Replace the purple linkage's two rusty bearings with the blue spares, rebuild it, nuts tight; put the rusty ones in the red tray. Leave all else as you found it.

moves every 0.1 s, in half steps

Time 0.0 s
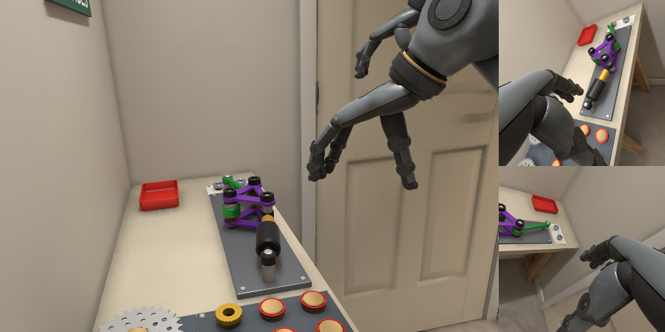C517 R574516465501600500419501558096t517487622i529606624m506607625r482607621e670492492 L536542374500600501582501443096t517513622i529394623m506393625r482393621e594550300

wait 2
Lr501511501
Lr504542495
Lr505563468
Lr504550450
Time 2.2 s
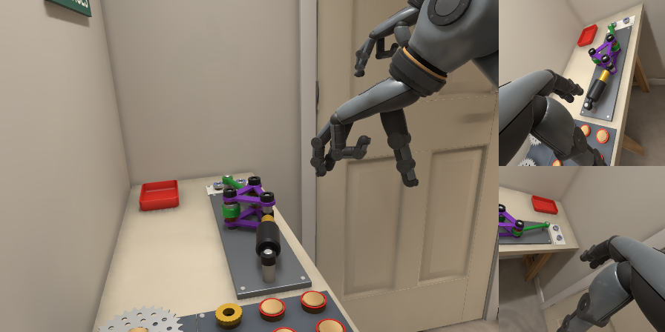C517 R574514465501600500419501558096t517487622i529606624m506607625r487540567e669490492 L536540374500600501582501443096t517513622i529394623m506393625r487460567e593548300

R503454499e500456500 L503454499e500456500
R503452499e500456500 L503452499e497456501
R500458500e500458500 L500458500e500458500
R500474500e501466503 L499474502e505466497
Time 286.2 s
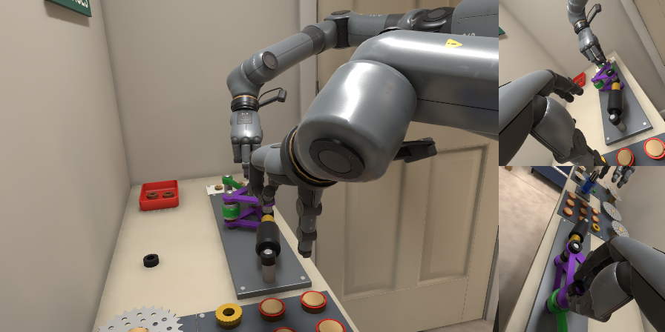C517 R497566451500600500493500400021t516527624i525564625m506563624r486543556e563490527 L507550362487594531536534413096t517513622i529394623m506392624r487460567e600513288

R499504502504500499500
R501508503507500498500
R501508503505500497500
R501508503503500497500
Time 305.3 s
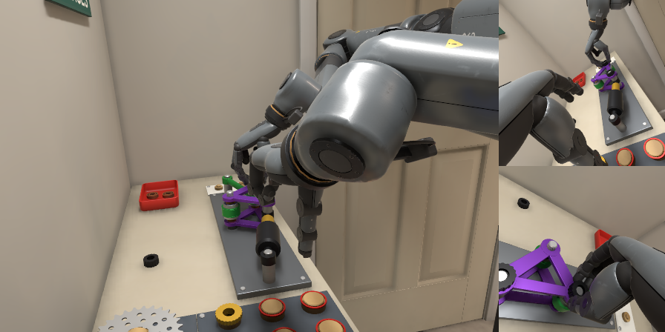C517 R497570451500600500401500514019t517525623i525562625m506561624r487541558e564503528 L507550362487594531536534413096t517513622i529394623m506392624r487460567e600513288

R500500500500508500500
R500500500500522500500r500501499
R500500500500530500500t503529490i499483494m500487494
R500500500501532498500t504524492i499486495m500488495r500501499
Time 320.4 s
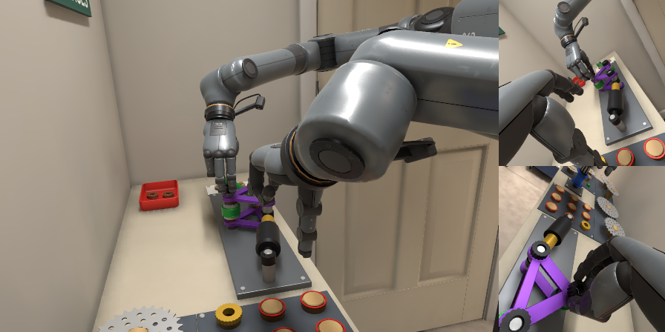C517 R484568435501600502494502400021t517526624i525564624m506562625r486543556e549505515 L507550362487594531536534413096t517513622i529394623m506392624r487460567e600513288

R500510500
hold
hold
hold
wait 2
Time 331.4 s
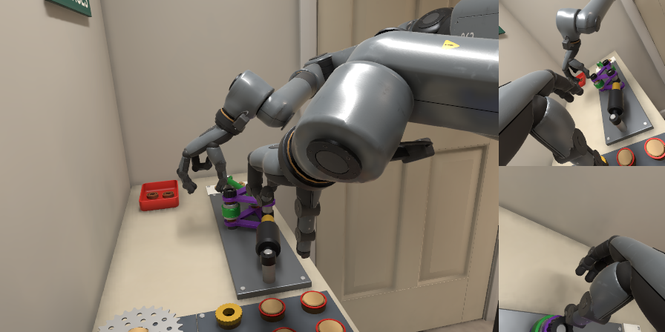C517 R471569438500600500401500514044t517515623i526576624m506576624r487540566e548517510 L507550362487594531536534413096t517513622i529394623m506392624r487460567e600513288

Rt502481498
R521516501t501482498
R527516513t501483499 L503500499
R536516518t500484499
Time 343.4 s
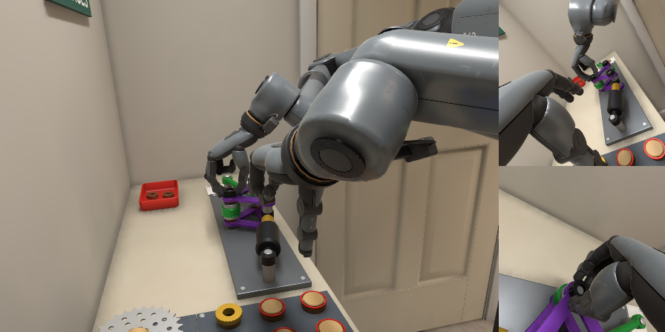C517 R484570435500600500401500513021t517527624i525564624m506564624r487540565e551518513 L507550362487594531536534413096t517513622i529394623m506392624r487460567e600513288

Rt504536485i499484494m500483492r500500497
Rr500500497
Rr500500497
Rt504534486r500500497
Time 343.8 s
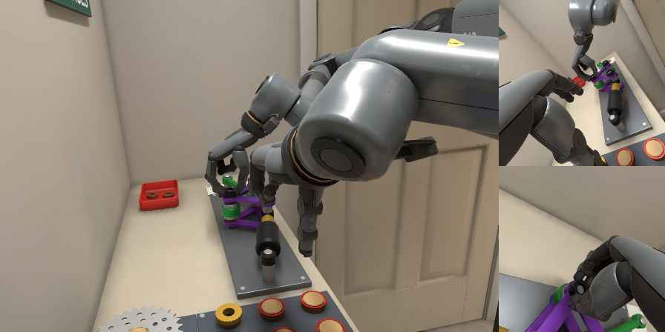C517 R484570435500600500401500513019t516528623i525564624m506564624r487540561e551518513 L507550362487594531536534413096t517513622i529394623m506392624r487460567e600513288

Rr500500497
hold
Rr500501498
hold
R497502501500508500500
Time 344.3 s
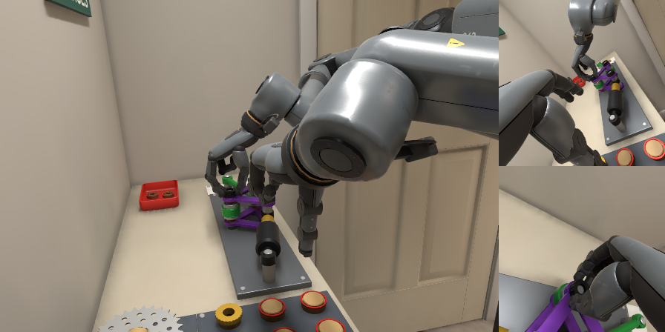C517 R484570435500600500401500514019t516528623i525563624m506564624r487541558e551518513 L507550362487594531536534413096t517513622i529394623m506392624r487460567e600513288

R497502501500522500500m500483492r500501499
R497502501500530500500
R497502503500532500500
R497502503500532500500r500501499
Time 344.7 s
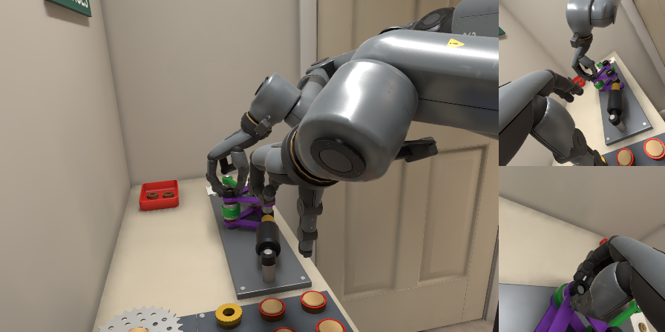C517 R484570435500600500405500532019t516528623i525563624m506564624r487542557e549521509 L507550362487594531536534413096t517513622i529394623m506392624r487460567e600513288

R497502503500534500500e485508476
R497502503502534501500
R497502503502532501500
R497502503500532500500
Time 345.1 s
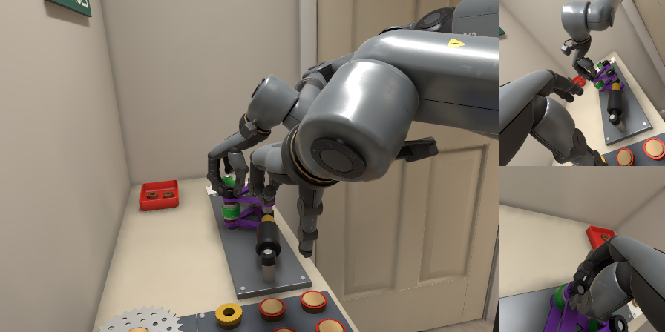C517 R484570435500600500416500554019t515528623i525563624m506564624r486543557e546523504 L507550362487594531536534413096t517513622i529394623m506392624r487460567e600513288

R497502503500534500500
R499500504500526500500
hold
L500500500
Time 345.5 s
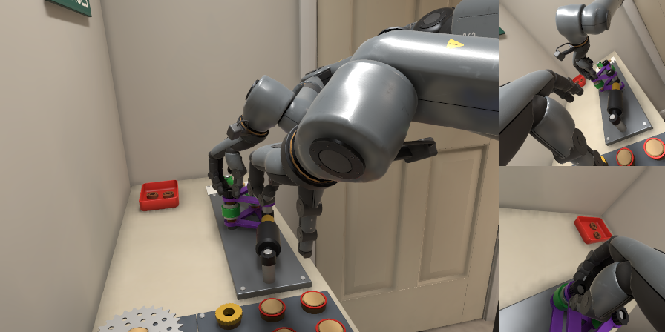C517 R484570435500600500426500568019t515528623i525563624m506564624r486543557e544526500 L507550362487594531536534413096t517513622i529394623m506392624r487460567e600513288

Rt506534486
hold
hold
hold
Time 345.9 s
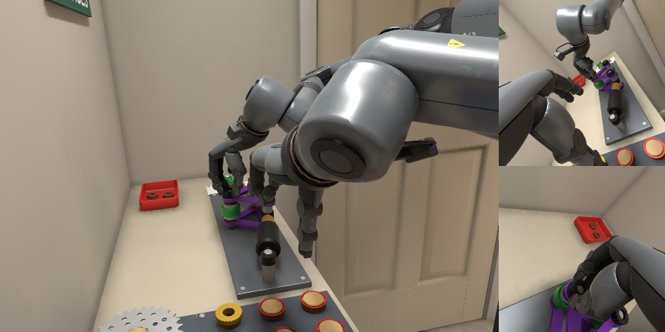C517 R484570435500600500426500568019t516528623i525563624m506564624r486543557e544526499 L507550361487594531536534413096t517513622i529394623m506392624r487460567e600513288

hold
L499500502
R497500501500506500500
R497500503500520500500
R499500504500530500500e488500479
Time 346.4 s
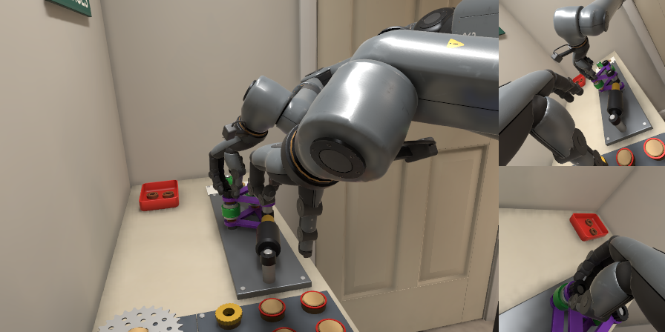C517 R484570435500600500433501575019t516528623i525563624m506564624r486543557e544526498 L507550362487594531536534413096t517513622i529394623m506392624r487460567e600513288

R499502504500532500500e484488480
R499500504502532501500e484484480
R499500504500532500500e482480479
R499500504500532500500e480468483
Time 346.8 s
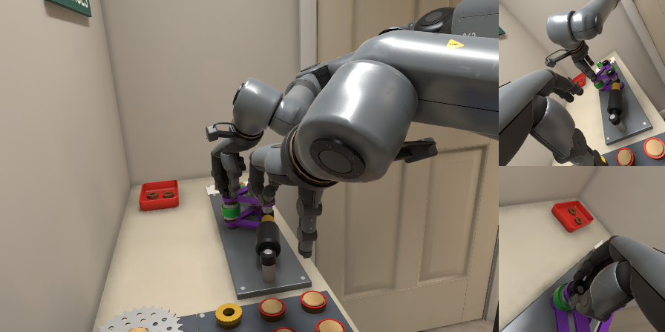C517 R484570435500600500453500588019t516528623i525563624m506564624r486543557e540523493 L507550362487594531536534413096t517513622i529394623m506392624r487460567e600513288

R499500502500532500500e478460482
R499500504500534500500e478456482
R499500504500534500500e481460481
R499500504500526500500e486468485
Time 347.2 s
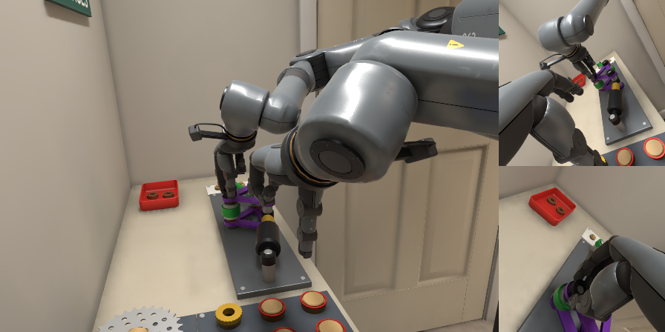C517 R484570435500600500476500597019t516528623i525563624m506564624r486543557e536515489 L507550361487594531536534413096t517513622i529394623m506392624r487460567e600513288

R499500504500514500500
R499500504500504500500
hold
hold
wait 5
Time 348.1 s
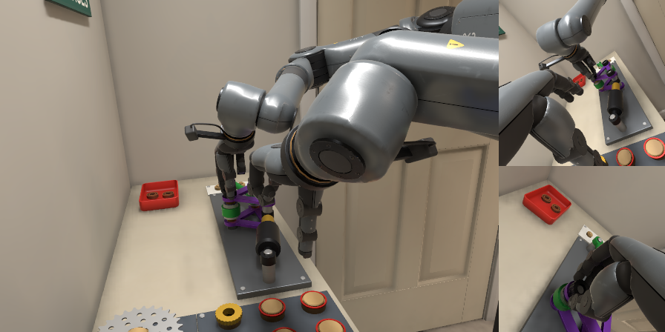C517 R484570435500600500479500598019t516528623i525563624m506564624r486543557e535513488 L507550362487594531536534413096t517513622i529394623m506392624r487460567e600513288

R499500502e496478501
Re492452499
Re491434497
R499502502e491428491
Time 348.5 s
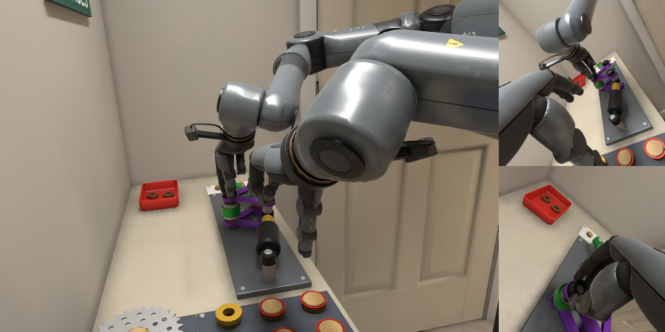C517 R484570435500600500479500598019t516528623i525563624m506564624r486543557e533504487 L507550362487594531536534413096t517513622i529394623m506392624r487460567e600513288

Re492430487
R501502503e496428482
Re497432476
R501502503501502498500e499438470
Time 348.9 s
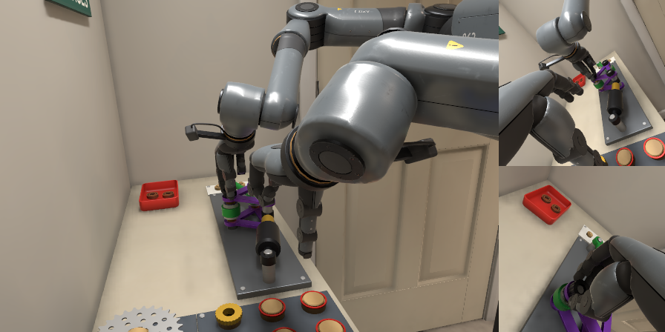C517 R484570435500600500479500598019t517528623i525563624m506563624r486543557e532489483 L507550362487594531536534413096t517513622i529394623m506392624r487460567e600513288

R501502503501514498500e498466474
R501502503500526500500
R501502503500530500500
R501502503500532500500
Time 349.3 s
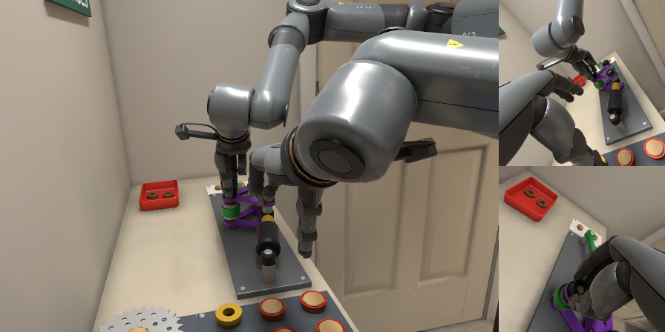C517 R484570435500600500498500600019t517528623i525563624m506563624r486543557e532485478 L507550362487594531536534413096t517513622i529394623m506392624r487460567e600513288

R501502503500532500500
R501502503501532498500e497504482
R504504501501530498500e498474461
R506504500501530498500e506428424
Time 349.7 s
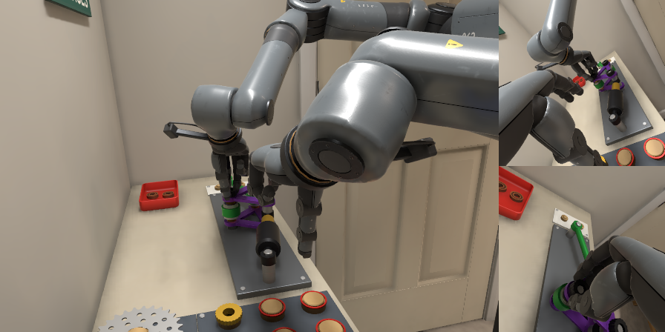C517 R484570435500600500521500598019t517528624i525563624m506563624r486543557e531484473 L507550362487594531536534413096t517513622i529394623m506392624r487460567e600513288

R503504503500532500500e513426411
R503502503500532500500e514454427
R501502503500520500500e509480454
R501502503
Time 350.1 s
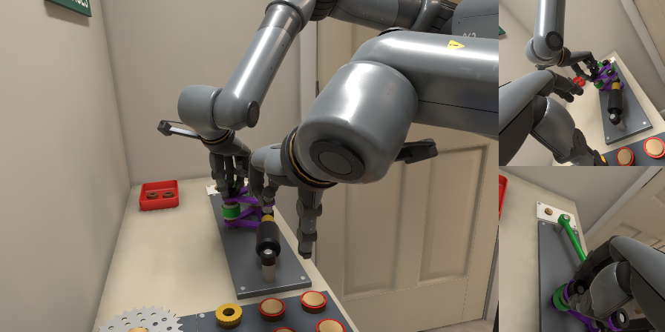C517 R484570436500600500539500592019t517528623i525563624m506563624r486543557e534473458 L507550361487594531536534413096t517513622i529394623m506392624r487460567e600513288

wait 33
Rt504534487m500482492
hold
hold
hold
hold
hold
hold
hold
hold
Rt504531488i499487495m500484492
Rt502515496i500494498m500493497
Rt500499500i500501500m500500501
Rm500501500
Rt500499500i500502500m500502500
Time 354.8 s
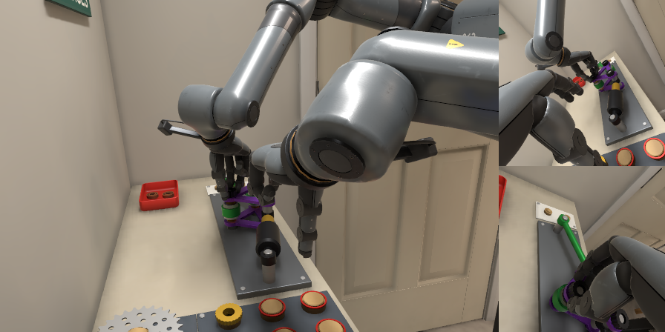C517 R484570436500600500539500592024t516524624i525564624m506564624r486543557e534472458 L507550362487594531536534413096t517513622i529394623m506392624r487460567e600513288

Rt500499500i500502500m500503500
Rt500498500i500504500m500504500
Rt500492499i501510500m500511500r500498504
Rm500514500r500498506
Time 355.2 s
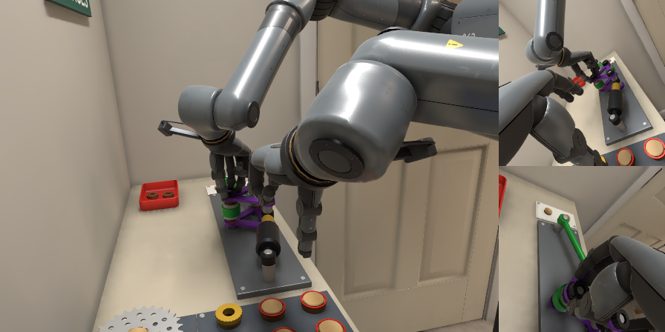C517 R484570436500600500538500592036t516519624i526572624m506571624r487541559e534473458 L507550362487594531536534413096t517513622i529394623m506392624r487460567e600513288

Rt500495500i501506501m500513501r500498507
Rt500499500m500509501r500499506
Ri500501500m500506501r500500504
Rt501501500m500504501
Rm500502501
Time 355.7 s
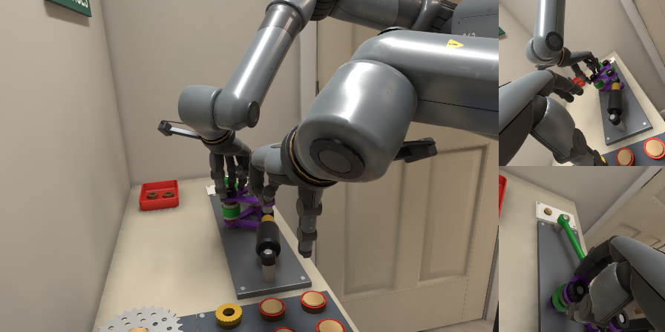C517 R484570436500600500538500592045t517517623i526576624m506581624r487540566e534473458 L507550362487594531536534413096t517513622i529394623m506392624r487460567e600513288

Rt500501500m500500501
hold
Rm500499501
Rm500498500
hold
Rm500497500
hold
Rm500497501
R501502498498494499500
R499502497498460499500m500497500
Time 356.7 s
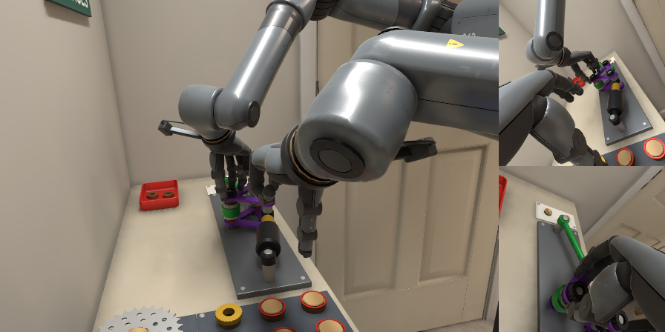C517 R484570436500600500537499593043t517517623i526576624m506578625r487540566e534472458 L507550362487594531536534413096t517513622i529394623m506392624r487460567e600513288

R498504499499424502500m500497500
R500502500499408502500e518450521
R500502500498404499500
R500504500498402499500m500502500e510478571
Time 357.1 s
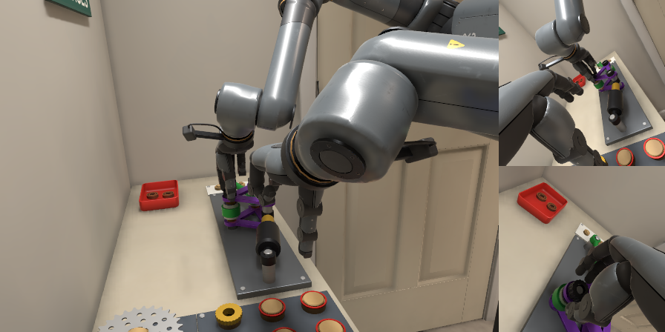C517 R484570436500600500474500596041t517517623i526576624m506574625r487540566e537463463 L507550362487594531536534413096t517513622i529394623m506392624r487460567e600513288

R501502498498404499500e503514613
R499500497498404499500e506538633
R498498499497404501500e517534620
R499500502497404501500e528528606
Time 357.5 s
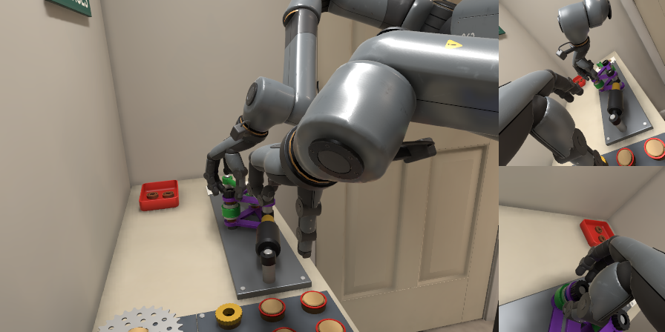C517 R483570434501600500416501554043t522517624i526576624m506576624r487540566e538468487 L507550362487594531536534413096t517513622i529394623m506392624r487460567e600513288

R503500503499410502500e534528595
R505500510500444500500t492500500
hold
R501502511500496500500t492498500 L500498506
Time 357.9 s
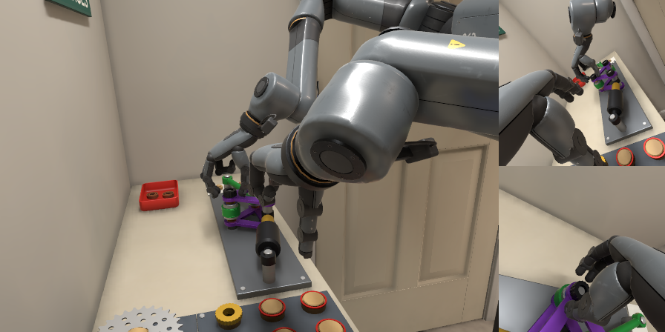C517 R484570435501600500401501514041t517518624i526576624m506576624r487540566e543471500 L507550362487594531536534413096t517513622i529394623m506392624r487460567e600513288

R499502502t495499500
R499502496t496499500 L499502496
R499502497t498499500
Rt500499500 L501500498
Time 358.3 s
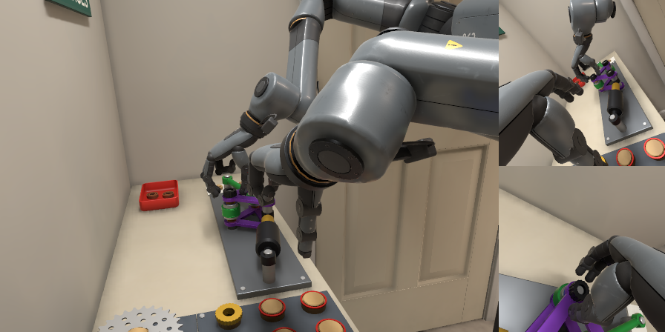C517 R484570435501600501401501514041t512518623i526576624m506576624r487540566e543471500 L507550362487594531536534413096t517513622i529394623m506392624r487460567e600513288

R500502500t502499500
Rt502499500 L500500500
R500502500t503499500 L499500502
hold
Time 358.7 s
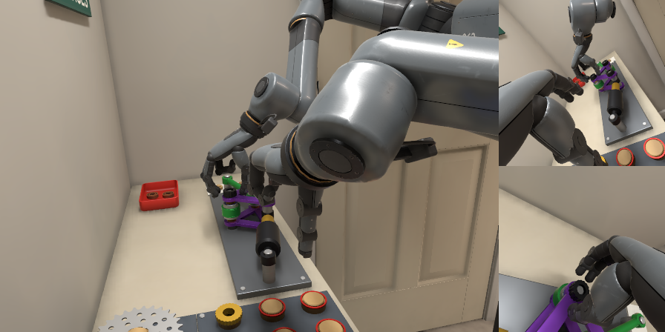C517 R484570435501600500401501514042t514517623i526576624m506576624r487540566e543471500 L507550362487594531536534413096t517513622i529394623m506392624r487460567e600513288

Rt503499500
Rt503499500
Rt503499501
Rt503500501
hold
hold
hold
hold
hold
Rt501501500
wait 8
Rt500501499
hold
hold
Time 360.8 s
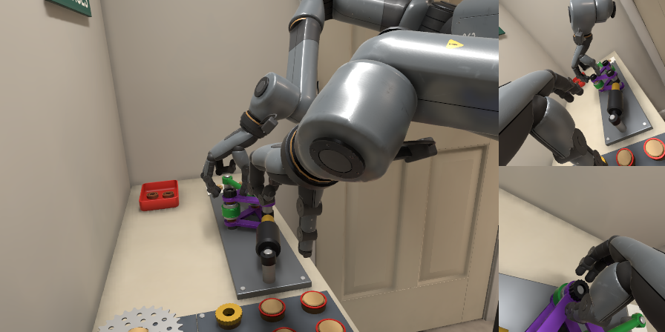C517 R484570435501600500401501514042t517517623i526576624m506576624r487540566e543471500 L507550362487594531536534413096t517513622i529394623m506392624r487460567e600513288

Rt500502500
Rt500503500i500498500m500497500
R497500501t500504500i500499500m500498500
Rt501515498i500494499m500493498r500500498
Rt502526494i499488498m500488496r500500497
R498498499t502527492i499486497m500487496r500500497
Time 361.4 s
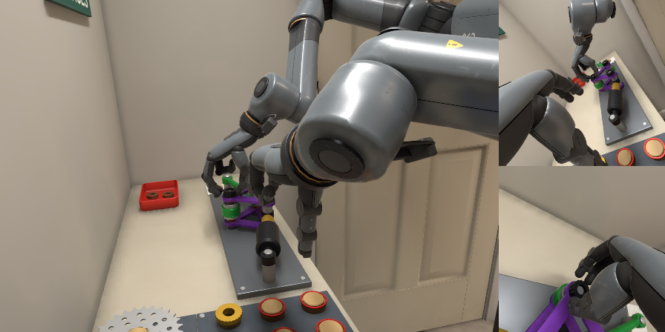C517 R484570435501600500401501514026t517526622i526569623m506568622r487540565e543472500 L507550362487594531536534413096t517513622i529394623m506392624r487460567e600513288

Rt500493501i500504501m500505502r500500502
Rt500490502i501508502m500508503
Rt500489502i501509502m500509503
Rt500495501i500503501m500503501
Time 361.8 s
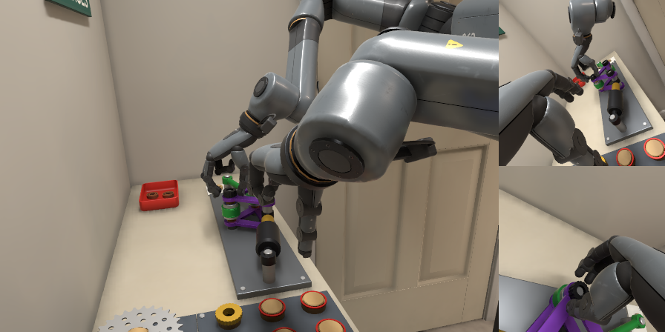C517 R483570435501600500401501514037t517520624i526573625m506574625r487540566e543471500 L507550362487594531536534413096t517513622i529394623m506392624r487460567e600513288

R502500501t500499500
Ri500499500m500498500
Rt500502500
hold
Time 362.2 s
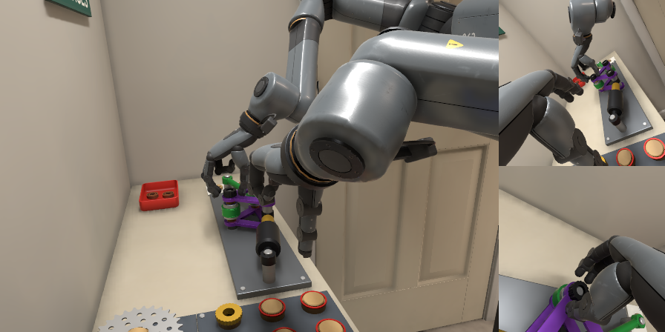C517 R484570435501600500401501514038t517519624i526574625m506573625r487540566e543471500 L507550362487594531536534413096t517513622i529394623m506392624r487460567e600513288

hold
Rt500502500
Rm500500499
Rt500502499
hold
hold
Rt500499500
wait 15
Rt500504500i499494499m500496500
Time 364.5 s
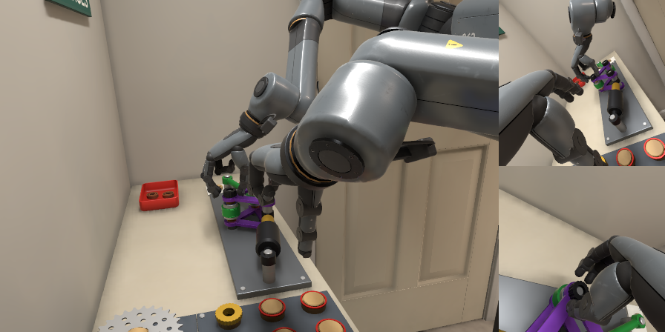C517 R484570435501600500401501514036t517521623i526574625m506573624r487540566e543472500 L507550362487594531536534413096t517513622i529394623m506392624r487460567e600513288

hold
Rt500504500i499494499m500496500
Rt500499500i500496500m500496500
Rt500498500m500496500
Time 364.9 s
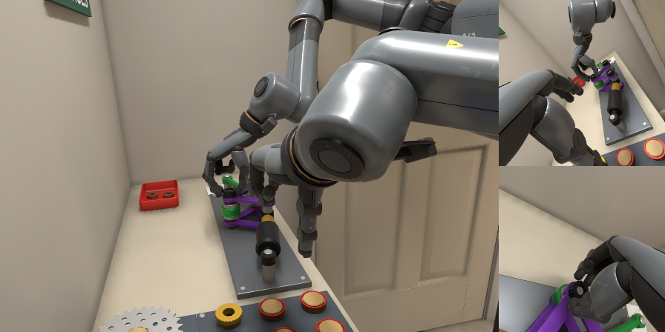C517 R484570435501600500401501514027t517523623i525567624m506568624r487540566e543471500 L507550362487594531536534413096t517513622i529394623m506392624r487460567e600513288

Ri500497500m500496500
Ri500496500m500496500
Rm500496500
Ri500496500m500496500
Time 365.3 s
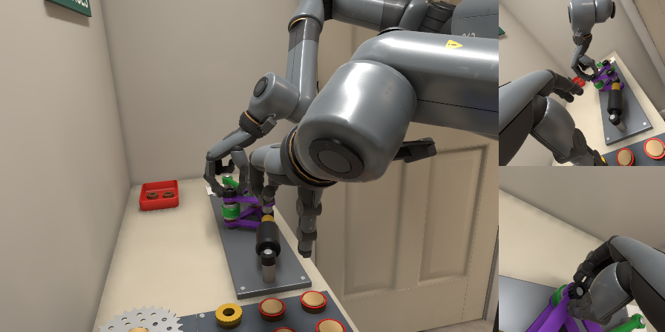C517 R483570435501600500401500514025t517521623i525562625m506563625r487540566e543471500 L507550362487594531536534413096t517513622i529394623m506392624r487460567e600513288

Rt500506499i500499499m500498499
Rt502519496i499493498m500493497r500500498
Rt503531490i499487495m500487493r500500497
Rt504533488i499485494m500484492
Rt503531489i499484494m500482492r500500497
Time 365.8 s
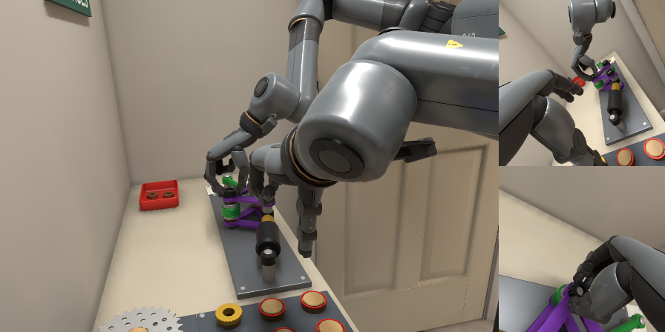C517 R484570435500600501401500514021t517525623i525561624m506564625r487540564e543472500 L507550362487594531536534413096t517513622i529394623m506392624r487460567e600513288

Rt502523493i499488496m500485494r500500497
Rm500486494
Ri499489496r500500497
hold
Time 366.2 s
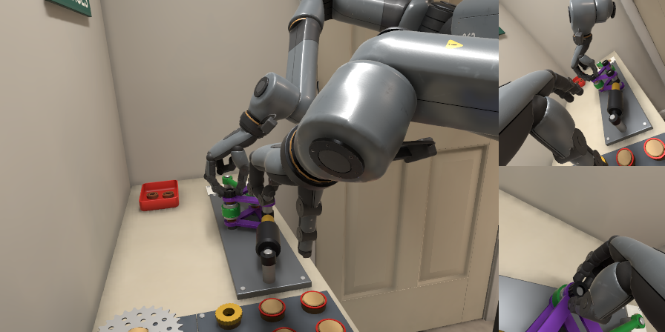C517 R484570435500600501401500514021t517525623i525561624m506563625r487541560e543471500 L507550362487594531536534413096t517513622i529394623m506392624r487460567e600513288

hold
Rr500501498
hold
hold
Rr500501499
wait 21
Rt502518495i499492497m500489495
R500498500t501506499i500497499m500496499
Rt500499500i500501500m500501500
Rt500499500i500501500
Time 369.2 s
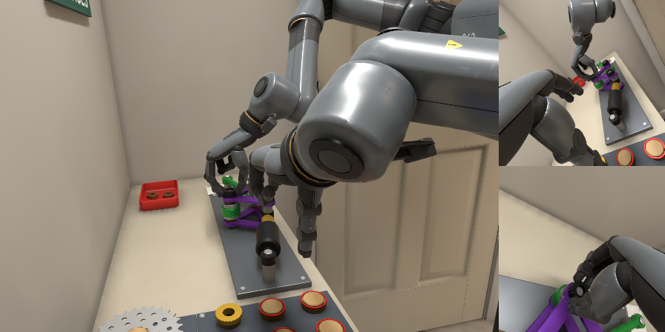C517 R484570435501600501401501514024t517523623i525563624m506564625r486542557e543471500 L507550362487594531536534413096t517513622i529394623m506392624r487460567e600513288

Rt500498500i500502500m500503500
Rt500498500i500502500m500503500
Rt500495500i501507500m500507500r500499501
Rt500497500m500506500r500499505
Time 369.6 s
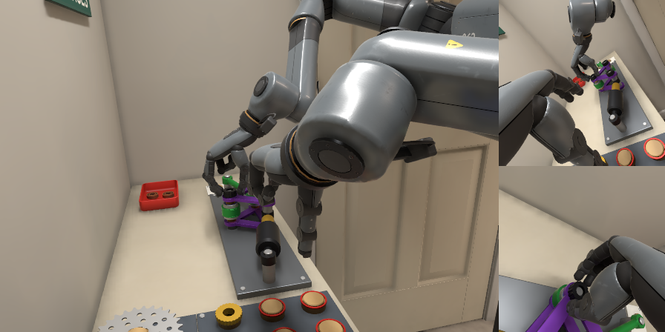C517 R484570435501600500401501514032t516520623i525568624m506569625r487542558e543471500 L507550362487594531536534413096t517513622i529394623m506392624r487460567e600513288

Rt501500500i500505500r500498506
Rt500502500r500499506
Ri500501500r500499505
Ri500501500
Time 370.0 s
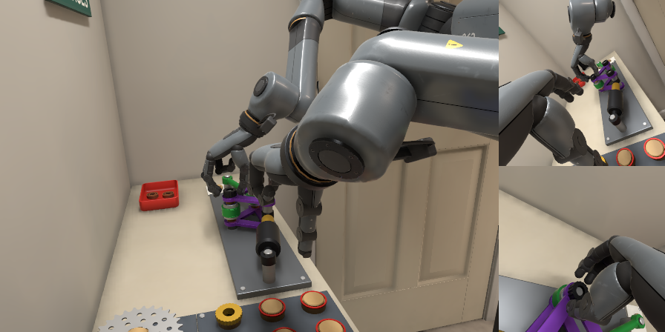C517 R484570435501600500401501514034t517521623i526571624m506572625r487540565e543471500 L507550362487594531536534413096t517513622i529394623m506392624r487460567e600513288

Rr500500502
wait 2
Rt500501500m500498499
Rt500505500i500496500m500494499
Rm500495500
Rt500501500i500496500m500496500
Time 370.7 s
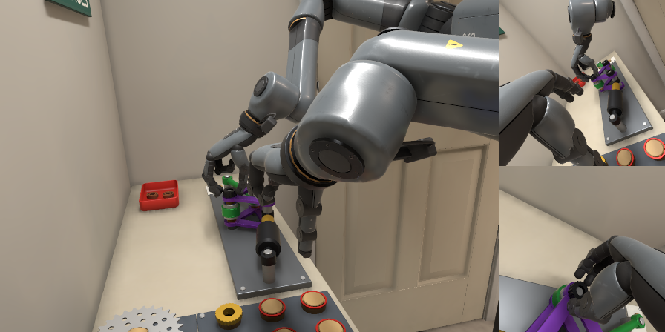C517 R484570435501600500401501514028t517523624i526569624m506567624r487540566e543471500 L507550362487594531536534413096t517513622i529394623m506392624r487460567e600513288

Rt500499500i500496500m500496500
Ri500496500m500495500
R500500500i500496500
Ri500496500m500498500
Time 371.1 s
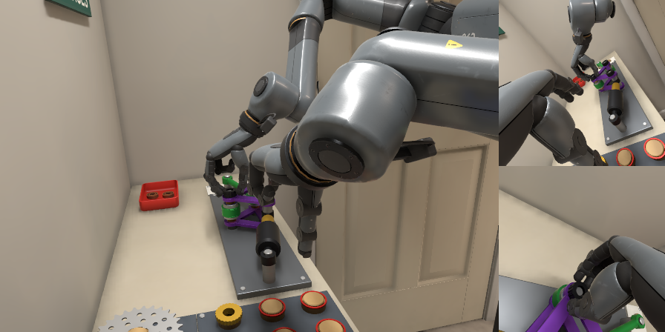C517 R483570435501600500401501514025t516522624i525564624m506563625r487540566e543471500 L507550362487594531536534413096t517513622i529394623m506392624r487460567e600513288

Ri500496500m500501500
Ri500496500
Rt501510498i500497499m500495498
Rt502522495i499491497m500489496r500500497
hold
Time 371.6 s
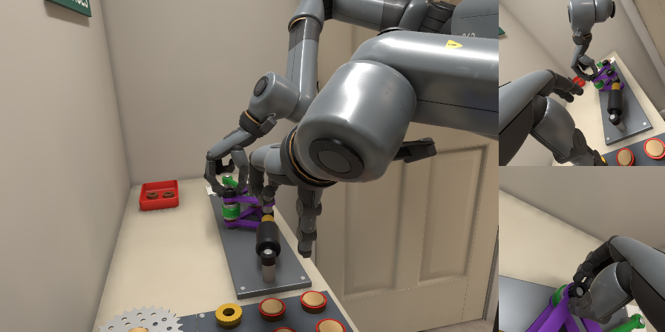C517 R484570435501600500401501514021t517525623i525562625m506562624r487540566e543471500 L507550362487594531536534413096t517513622i529394623m506392624r487460567e600513288

Rt502523493i499489496m500489495r500500497
Rt502523493m500488495r500500497
Rr500500497
Rr500500497
